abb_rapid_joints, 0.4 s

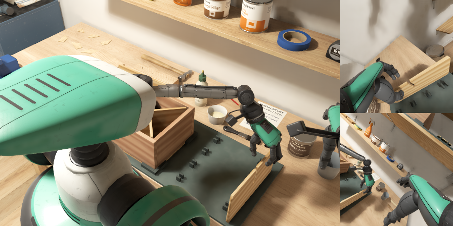R joints 40 76 3 119 -84 77 -172, 414 -283 514, 28 18 -94, 82 46 33, 96, tips 15 -12 123, 21 106 124, 4 106 125, -13 107 122, -28 104 102. L joints 76 10 -79 58 97 -61 -42, 539 -83 193, -1 0 -100, -14 99 0, 38, tips 15 -20 125, 24 -73 125, 6 -74 126, -10 -40 66, -21 -39 59. Torso joints 422. Base. Camera -193 -459 1062, 50 56 -66, 75 -67 0
T_ROB_R: MoveAbsJ [40.3,76.0,2.7,118.9,-84.5,77.0,-172.4], vmax, fine, tool0;
T_ROB_R: g_MoveTo 96.0;
T_ROB_R: Set_thumb [15.0,-12.1,123.1];
T_ROB_R: Set_index [21.1,105.7,124.2];
T_ROB_R: Set_middle [4.0,106.3,125.3];
T_ROB_R: Set_ring [-12.5,106.7,121.6];
T_ROB_R: Set_little [-28.1,104.4,102.2];
T_ROB_L: MoveAbsJ [75.6,9.7,-78.7,58.0,97.0,-60.6,-41.6], vmax, fine, tool0;
T_ROB_L: g_MoveTo 38.1;
T_ROB_L: Set_thumb [14.8,-20.1,124.6];
T_ROB_L: Set_index [24.1,-72.9,125.2];
T_ROB_L: Set_middle [6.2,-73.6,125.5];
T_ROB_L: Set_ring [-9.8,-40.3,66.2];
T_ROB_L: Set_little [-21.3,-38.7,59.5];
Set_torso [422.0];
Set_base [0.0,0.0,0.0];

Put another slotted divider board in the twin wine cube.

T_ROB_R: MoveAbsJ [40.6,75.9,2.4,118.9,-84.5,77.0,-172.4], vmax, fine, tool0;
T_ROB_R: Set_thumb [14.9,-12.0,123.1];
T_ROB_R: Set_index [21.1,105.6,124.3];
T_ROB_L: MoveAbsJ [73.6,9.9,-79.2,58.3,95.6,-58.4,-42.3], vmax, fine, tool0;
T_ROB_L: g_MoveTo 29.3;
T_ROB_L: Set_thumb [14.8,-26.1,124.6];
T_ROB_L: Set_index [24.1,-67.9,125.2];
T_ROB_L: Set_middle [6.2,-68.6,125.5];
T_ROB_L: Set_ring [-9.9,-40.3,66.3];
T_ROB_L: Set_little [-21.1,-38.8,59.5];
Set_base [-0.1,0.1,0.0];
